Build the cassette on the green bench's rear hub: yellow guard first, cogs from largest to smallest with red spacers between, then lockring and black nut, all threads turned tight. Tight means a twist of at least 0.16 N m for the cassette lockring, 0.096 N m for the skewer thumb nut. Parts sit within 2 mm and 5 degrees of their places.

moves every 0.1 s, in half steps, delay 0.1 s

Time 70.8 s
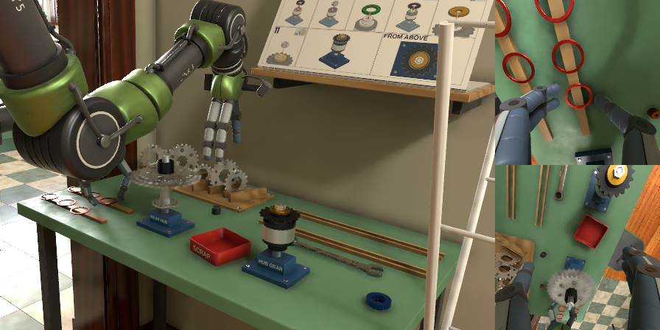C517 R492559480500600500473500404126t500425646i512574647m488574647e447536395 L421606525499600500580501559051t500534645i512467647m488466646e357546444

hold
hold
Lt500495500i500505500m500504500
hold
Li500505500m500504500
Lt500495500i500505500m500504500
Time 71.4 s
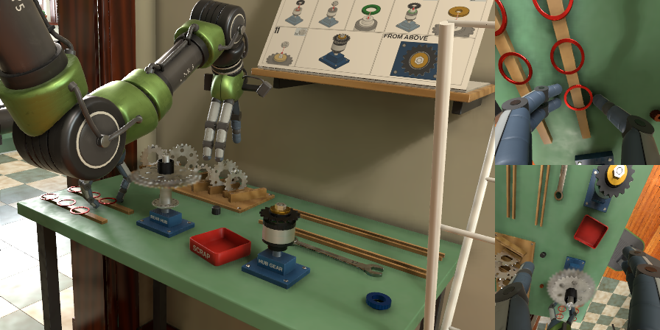C517 R492559480500600500473500404126t500425646i512574647m488574647e447536395 L421607525499600500580500559045t500531645i512470647m488469646e357546444

Lt500495500i500505500m500504500
Lt500495500i500505500m500504500
Lt500498500i500505500m500504500
Lt500499500i500501500m500500501
L499502498t500495499i500503499m500502500
Lt500493498i500505499m500504499
L499496498
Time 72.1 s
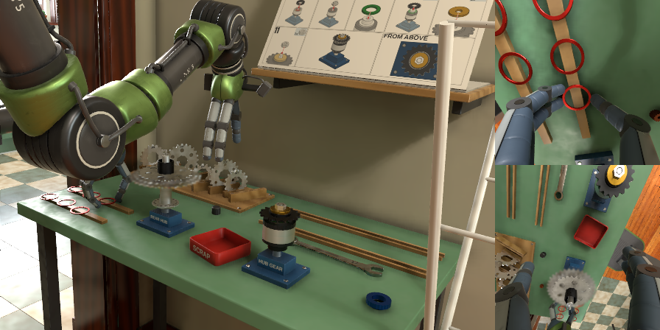C517 R492559480500600500473500404126t500425646i512574647m488574647e447536395 L421606525499600500580500560038t500528646i512473647m488473647e357546444

L499484498t500493499i500506499m500505499
L503466497
L508446492500502498500
L520428484503508497500
L535412475505516495500
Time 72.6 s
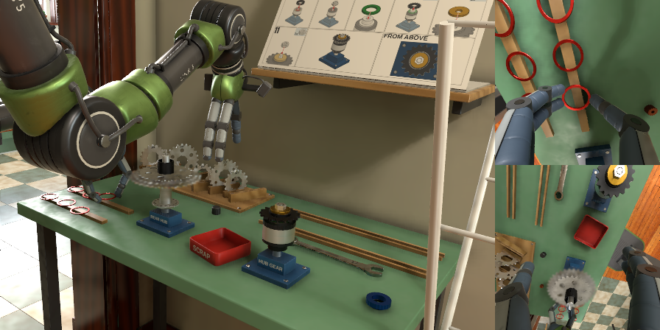C517 R492559481500600500473500404126t500425646i512574647m488574647e447536395 L421602525500600500581500559036t500526646i512474647m488473647e357546443

L549400468505520495500
L556394464506524493500
L558392463506524493500
L561392459508526494500
L567398454505528495500
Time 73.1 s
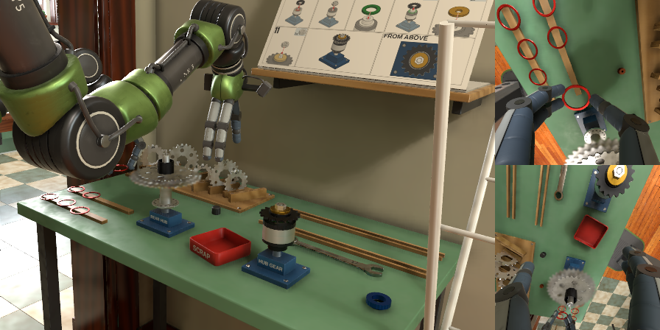C517 R492559480500600500473500404126t500425646i512574647m488574647e447536395 L431581519504600504588494547036t500526646i512474647m488473647e358546445

L573408445503532497500
L581426437500534500500
L587450428497536505500
L586474426493536511500
L578494432491532512500
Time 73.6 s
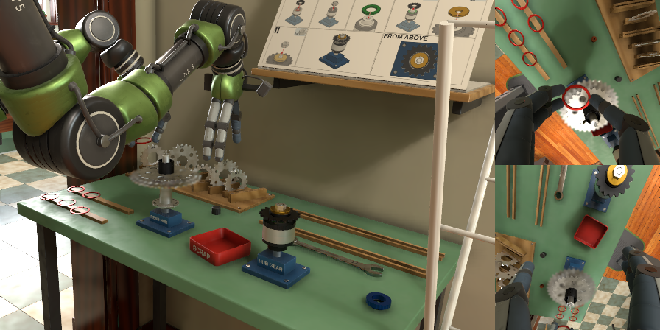C517 R492559480500600500473500404126t500425646i512574647m488574647e447536395 L448563507506600506597493525036t500526646i512474647m488473647e366546452

L558514448491524510500
L535534467494514507500
L514542483
L504538493
L499524496
